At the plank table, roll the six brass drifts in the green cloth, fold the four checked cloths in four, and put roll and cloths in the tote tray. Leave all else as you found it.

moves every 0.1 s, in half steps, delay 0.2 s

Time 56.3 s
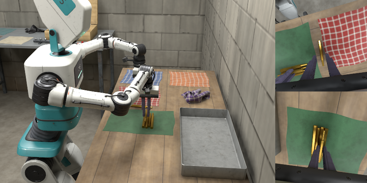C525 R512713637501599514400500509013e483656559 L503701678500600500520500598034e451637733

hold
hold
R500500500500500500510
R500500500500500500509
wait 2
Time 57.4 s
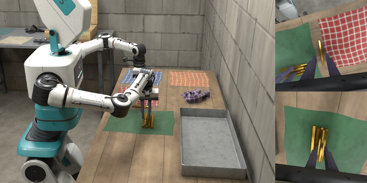C525 R512716637501599514400500509022e483658558 L503701679500600500520500598034e451637733

R500484496 L500508500500500500493
R501466490 L500520500
R506450481 L498534500
R515442470 L498542500
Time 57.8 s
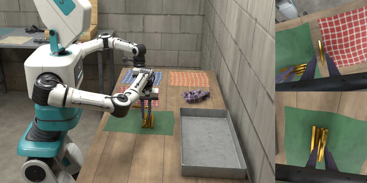C525 R512715637501599514400500509022e483657558 L503701679500600500520500598034e451637733

R535454456502500500500e510470467 L498538500
R554474443506500501500 L500532500
R565492436508500501500 L500528500
R567498438508500499500 L500526500
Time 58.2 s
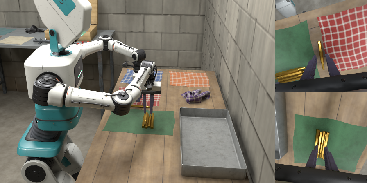C525 R516703630502599515400501509022e485652553 L502710679500600500520500598034e451640733

R566500440506500499500 L500524500
R562500443504500500500 L500522500
R555500451504500500500 L500518500
R544500461504500498500 L498516500
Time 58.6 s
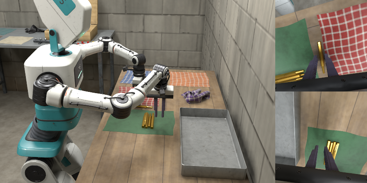C525 R531702616501598521400500509022e485651544 L502716679500600500520500598027e451642733

R533500470504502498500 L498512500
R524500477 L500508500
R513500488 L500504500
L500502500
